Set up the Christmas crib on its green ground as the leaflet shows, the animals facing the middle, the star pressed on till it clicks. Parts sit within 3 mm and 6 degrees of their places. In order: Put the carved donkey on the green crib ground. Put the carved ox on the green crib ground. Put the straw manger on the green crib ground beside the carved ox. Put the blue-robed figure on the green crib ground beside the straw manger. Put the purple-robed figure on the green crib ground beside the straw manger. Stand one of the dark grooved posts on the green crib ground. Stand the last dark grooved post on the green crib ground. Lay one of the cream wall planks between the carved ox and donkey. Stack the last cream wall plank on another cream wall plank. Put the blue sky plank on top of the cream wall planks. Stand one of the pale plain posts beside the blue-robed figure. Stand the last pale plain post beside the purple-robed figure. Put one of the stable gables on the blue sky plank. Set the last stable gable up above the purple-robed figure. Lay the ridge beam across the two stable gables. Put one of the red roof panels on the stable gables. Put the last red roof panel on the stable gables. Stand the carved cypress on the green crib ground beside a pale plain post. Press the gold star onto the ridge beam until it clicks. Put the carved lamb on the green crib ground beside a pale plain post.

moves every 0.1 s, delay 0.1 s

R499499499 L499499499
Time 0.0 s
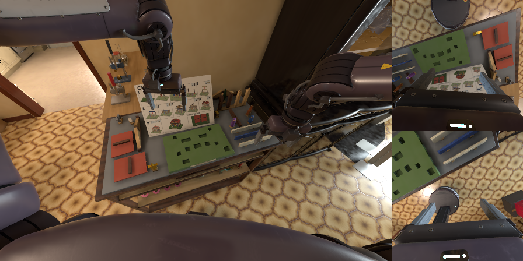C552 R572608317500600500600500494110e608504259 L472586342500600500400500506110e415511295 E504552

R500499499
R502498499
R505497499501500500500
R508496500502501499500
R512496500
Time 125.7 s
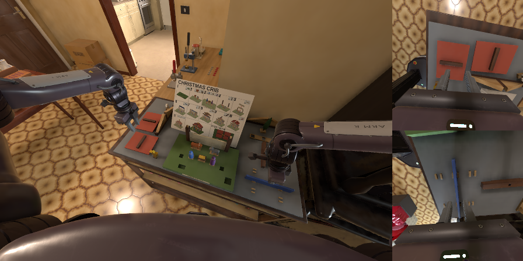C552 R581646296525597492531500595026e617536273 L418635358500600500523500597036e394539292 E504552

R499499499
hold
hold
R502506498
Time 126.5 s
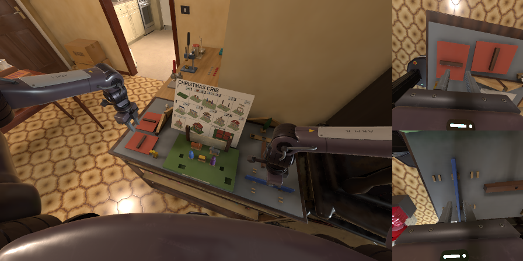C552 R583654295525597492531500595026e618543273 L418635358500600500523500597036e394539292 E504552

R505518497e502516499
R503513498e500510501
R502508498e501508499
R501503499
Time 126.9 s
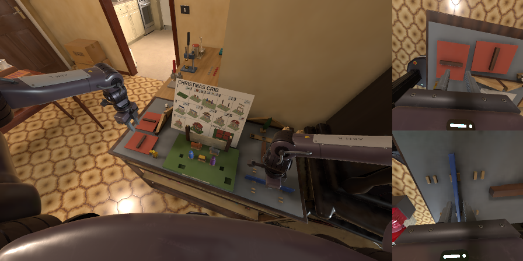C552 R585661294525597492531500595026e619548272 L418635358500600500523500597036e394539292 E504552

hold
hold
R500500499500500500474
hold
hold
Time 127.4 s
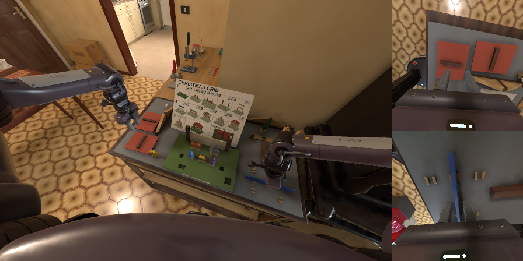C552 R585661294525597492531500595026e619549272 L418635358500600500523500597036e394539292 E504552

hold
R500499499
hold
hold
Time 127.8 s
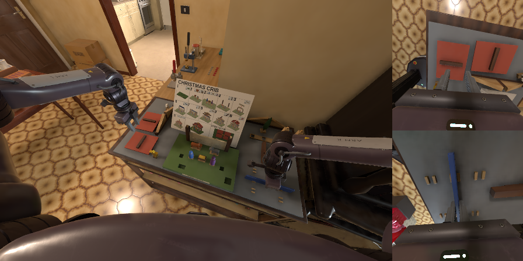C552 R585661294525597492531500595007e619549272 L418635358500600500523500597036e394539292 E504552

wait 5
R500491499
R498482500
R491479504
R482479509
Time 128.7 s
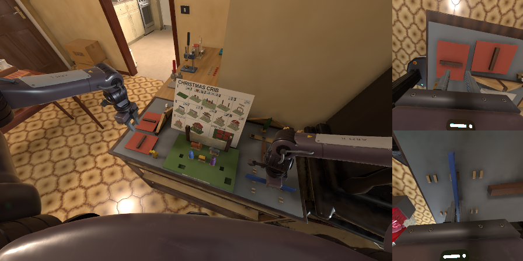C552 R584656295525597492531500595007e619546272 L418635358500600500523500597036e394539292 E504552

R471479517
R461478524e470487536
R456478528e460479540
R455477529e456475536
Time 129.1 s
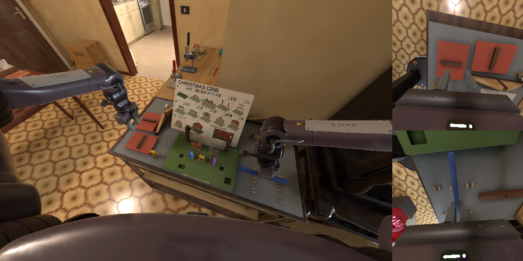C552 R572648302525597492531500595007e611543281 L418635358500600500523500597036e394539293 E504552

R456476530e453472530
R458476531e451472524
R460476531e452477519
R460476532e453479514
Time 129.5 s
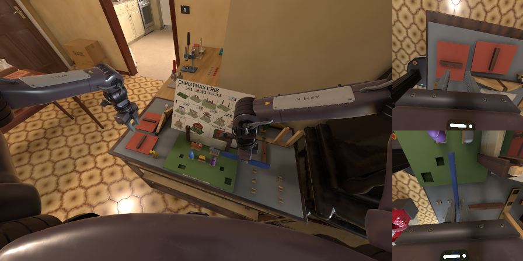C552 R553638316525596492531500595007e591531294 L418635358500600500523500597036e394539292 E504552

R460476532e453486512
R460476532e450486508
R462476531e450488505
R464478529e454496504
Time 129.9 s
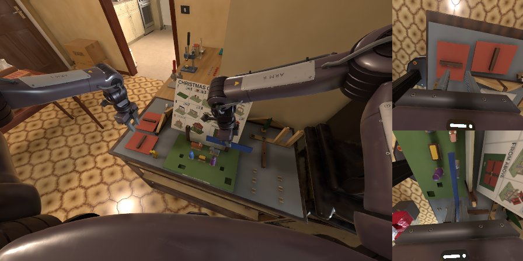C552 R532626332525596491531500595007e565521299 L418635358500600500523500597036e394539292 E504552

R469481525e457499502
R474485521e458498498
R480491517e464502498
R485497512e473508500
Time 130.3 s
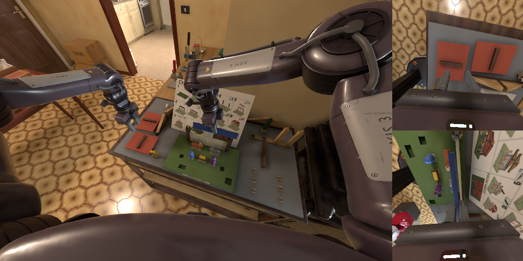C552 R518618343525596491531500595007e548520298 L418635358500600500523500597036e394539292 E504552

R492504506e484511502
R499507502e492509502
R502505499
hold
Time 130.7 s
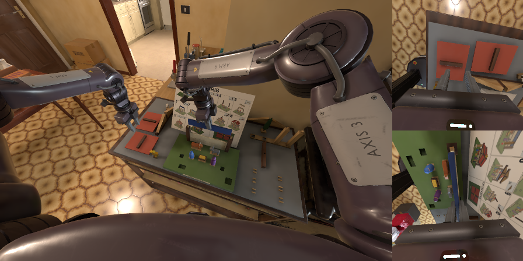C552 R515620346525597492531500595007e545523299 L418635358500600500523500597036e395539292 E504552

hold
hold
hold
hold
hold
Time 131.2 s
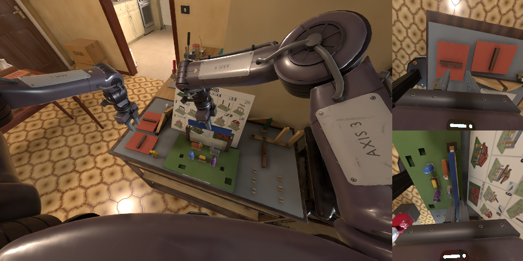C552 R515620346525597492531500595007e544523299 L418635358501600500523500597036e394539292 E504552

hold
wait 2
R502499497
hold
R502499498
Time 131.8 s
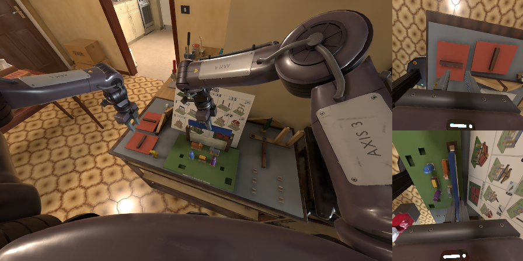C552 R515620346525597492531500595007e545522299 L418635358500600500523500597036e394539292 E504552

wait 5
R501500498
R501502498
R501503499
R501502499
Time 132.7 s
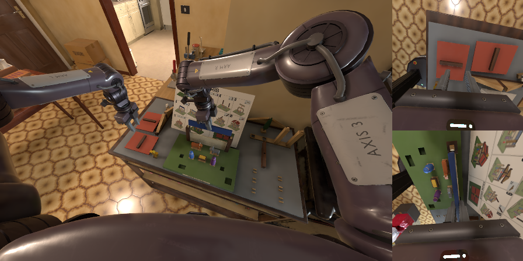C552 R515621346525597492531500595007e545523299 L418635358500600500523500597036e394539292 E504552

R501502498
R502504498
R502504498
R501504498
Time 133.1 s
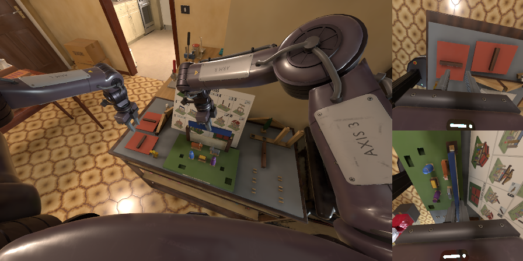C552 R515622346525596492531500595007e545524299 L418635358500600500523500597036e394539292 E504552

R501505498
R501505499
R501504499
R502504498
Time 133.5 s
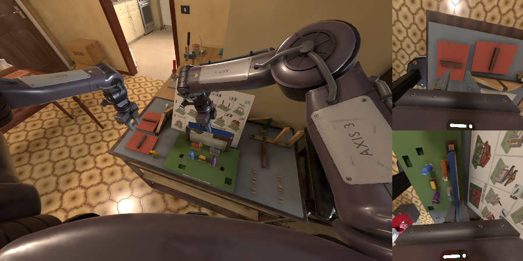C552 R515625346525597492531500595007e544526300 L418635358500600500523500597036e394539292 E504552

R502505498
R501505498
R501503498
hold
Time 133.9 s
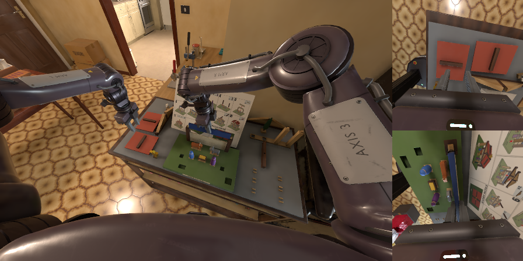C552 R515627346525597492531500595007e544527301 L418635358500600500523500597036e394539292 E504552

hold
R501505498
R501511498
R501514498
